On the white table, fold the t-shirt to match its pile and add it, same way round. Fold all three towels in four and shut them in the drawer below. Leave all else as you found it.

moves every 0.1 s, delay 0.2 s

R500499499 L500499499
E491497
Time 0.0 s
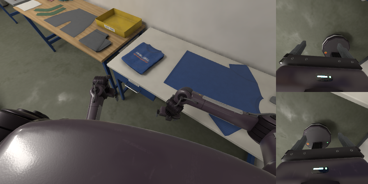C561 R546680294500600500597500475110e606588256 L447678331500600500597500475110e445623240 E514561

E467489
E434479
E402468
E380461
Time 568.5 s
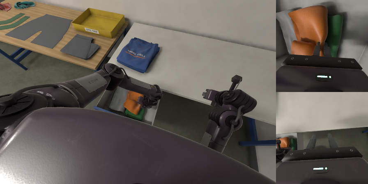C562 R596629308519584551594500465040e544622209 L504704325470592526587538468012e470590310 E520562

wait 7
L503501498499500498500
L506502497498500496500
L506503497498500495500
L506502497498500495533
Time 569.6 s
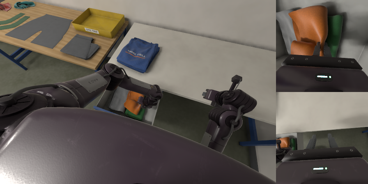C562 R596629308519584551594500465040e544622209 L505704325471592526587536467012e470590311 E520562

R499499499 L505500497498500495500
L503499498498500495500
L501498499499500495500
L500498499499500495500
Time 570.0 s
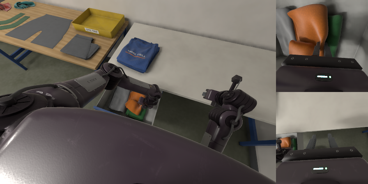C562 R596629308519584551594500465040e544622209 L508705324477595523589530466028e467589312 E520562

L501498498498500495500
L502498498498500495510
L503497499498500495500
L505497498498500495500
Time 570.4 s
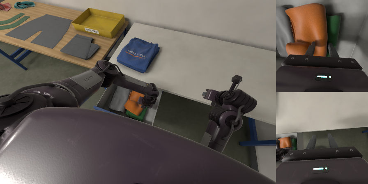C562 R596629308519584551594500465040e544622209 L508704324484597521591522466052e462588314 E520562

L505496497498500494500
L506496497498500494500
L506496497498500494500
L506494497498500494500e493494505
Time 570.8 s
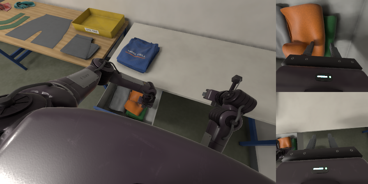C562 R596629308519584551594500465040e544622209 L511703323492598518593513465055e458586316 E520562

L502482498498500495500e488488509
L500470499499500496500e482483511
L498465500499500496500e479481510
L497467500498501496495e481482508
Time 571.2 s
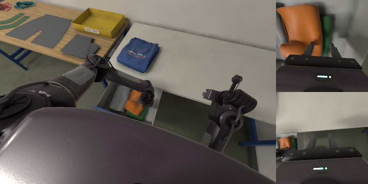C562 R596629308519584551594500465040e544622209 L512697322500599515593505465055e452581320 E520562

L494476501498507499500
L492486502498513503500
L491491502498516505500
L491491502498517505500
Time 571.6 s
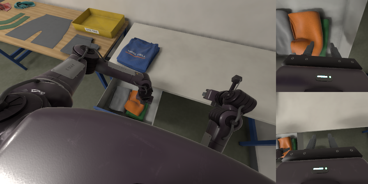C562 R596629308519584551594500465040e545622209 L511685323504599512589502455055e446575323 E520562

L490490503498517504500
L489490503498517505500
L490490503498516505500e503488504
L491490502498516504500e503487504
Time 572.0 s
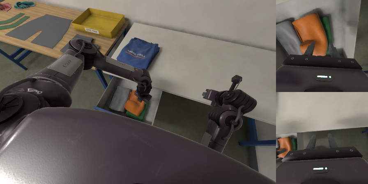C562 R596629308519584551594500465040e544622209 L507681324500600509577506436050e445570324 E520562

L490490503498517504500e502486504
L490490503498517505500e502488503
L490490503498516505500
L491491502498515504500
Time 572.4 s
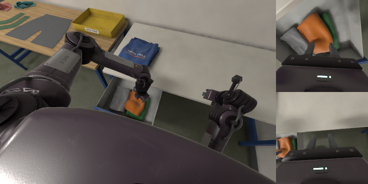C562 R596629308519584551594500465040e545622209 L502677326495600506557508418050e446564326 E520562

L494494501499509503500
L497497500500503501500
hold
L500500500500500500500
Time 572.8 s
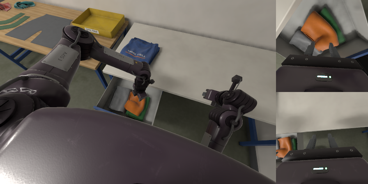C562 R596629308519584551594500465040e545622209 L500674327491599505542508409050e446561326 E520562

L500500499
hold
hold
L500499499
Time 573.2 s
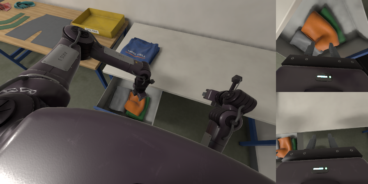C562 R596629308519584551594500465040e545622209 L500674327491599505541508409050e446561326 E520562

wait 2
L497506499499507499516
L493512500499515499500
L491514500499517499500
L491515499498517498500
L491515499498517498500
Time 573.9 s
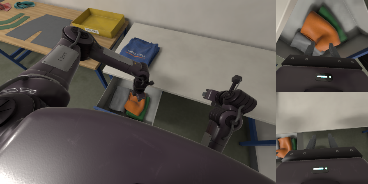C562 R596629308519584551594500465040e544622209 L498678327493600505528507404052e444562326 E520562

L491514500498517499500
L492514500498517498500e494508498
L492514500499517498500e492510497
L492514499499517498500e493509497
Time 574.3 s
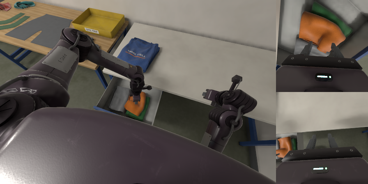C562 R596629308519584551594500465040e545622209 L494684327496600503502503400066e442565326 E520562

L492514499498517498500e492511496
L491514499498517499500
L492514500499515499500e496509497
L496514500499509499500e496513495
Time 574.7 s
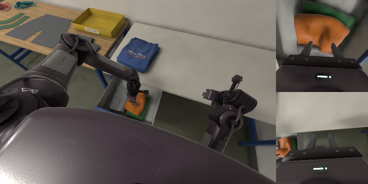C562 R596629308519584551594500465040e545622209 L491691327499600501476501403066e438568324 E520562

L498514499
L499514499
L500515499501500500500
L500514499
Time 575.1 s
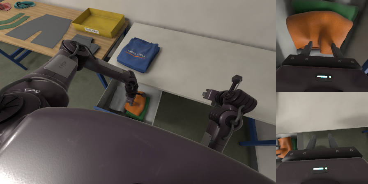C562 R596629308519584551594500465040e545622209 L489698328500600499465499406066e438574322 E520562

L500514499
L500514500
L500514499
L500509499
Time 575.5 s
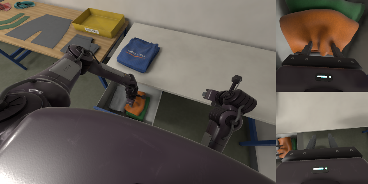C562 R596629308519584551594500465040e545622209 L489704328500600500465500406066e441578321 E520562

L499505499
hold
hold
hold
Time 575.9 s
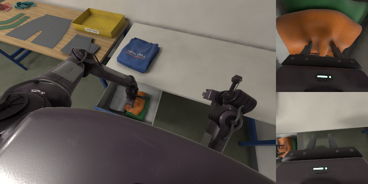C562 R596629308519584551594500465040e545622209 L489706328500600500465500406066e442579321 E520562

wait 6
L499504499499500500500
L499504499497500501500
L499504499496500502500
L499504499496500502505
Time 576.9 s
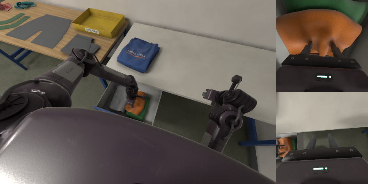C562 R596629308519584551594500465040e545622209 L489706328500600498465498406066e443579321 E520562

hold
hold
hold
hold
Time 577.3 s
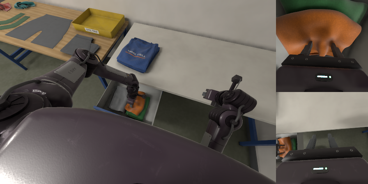C562 R596629308519584551594500465040e545622209 L489707328498600493465493407066e444580321 E520562

hold
L499503498500500500506
hold
L499503498501500500505
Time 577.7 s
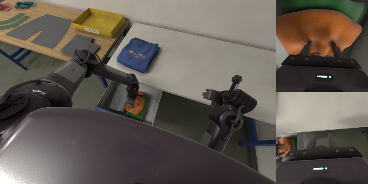C562 R596629308519584551594500465040e545622209 L489707328498600493465493407075e444580321 E520562

hold
L499503498500500500506
hold
L499503498500500500507
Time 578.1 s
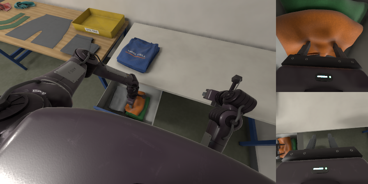C562 R596629308519584551594500465040e545622209 L489707328498600493465493407084e444580321 E520562

hold
L499503499500500500506
hold
L500503499500500500506
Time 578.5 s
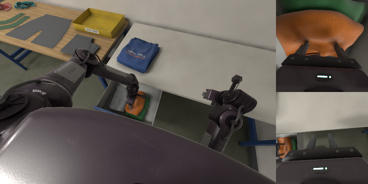C562 R596629308519584551594500465040e545622209 L489707328498600493465493407094e444580321 E520562

hold
hold
hold
L500498499501500499497
L500492499502499497500
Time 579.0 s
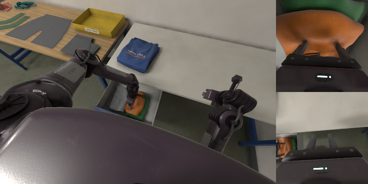C562 R596629308519584551594500465040e545622209 L489707328498600493465493407099e444580321 E520562

L500490498501499496500
L499489498501500495490
L494492499499500492490
L488497499497500489490
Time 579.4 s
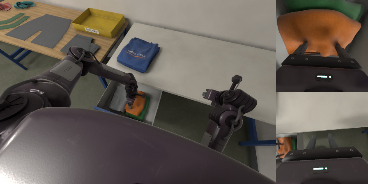C562 R596629308519584551594500465040e545622209 L489703328503600495465496406090e438577321 E520562

L485500499497500488490
L485500499497500488490
L485500499497500488500
L485499499497499487500
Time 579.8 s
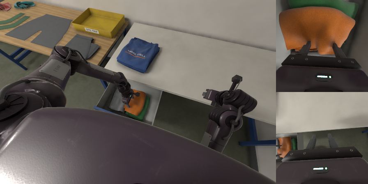C562 R596629308519584551594500465040e545622209 L483703328520597490465498407070e425575319 E520562

L486499499497499487500
L487499499497500489500
L492499499498500493500
hold
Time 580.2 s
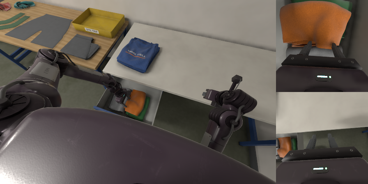C562 R596629308519584551594500465040e545622209 L477703328538592485465499406070e416575315 E520562

hold
hold
hold
L501500499500500505500
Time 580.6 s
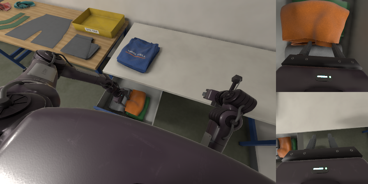C562 R596629308519584551594500465040e545622209 L476702328540591485465500406070e415575314 E520562

L502502499499501511500
L503502499498501513500
L503501500498501513500
L502501500499501513500
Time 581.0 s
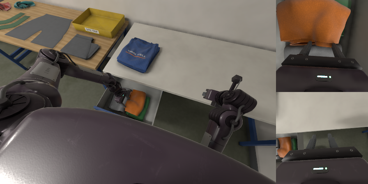C562 R596629308519584551594500465040e545622209 L477703328528595483465494407070e420575317 E520562

L501502500499501512500
L501504499499501508500
L501506499
L500508498
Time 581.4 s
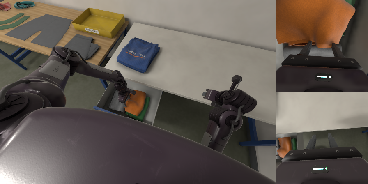C562 R596629308519584551594500465040e545622209 L478705328512598481465486407070e429577319 E520562

L500508499
L500508499
L501507499
L501504499
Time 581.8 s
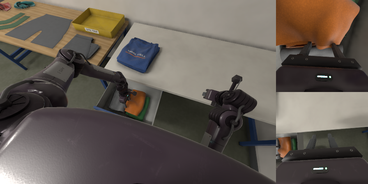C562 R596629308519584551594500465040e545622209 L478709328512597481465486407070e432579319 E520562

L500501499
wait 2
L500501499
L500502500500500500505
hold
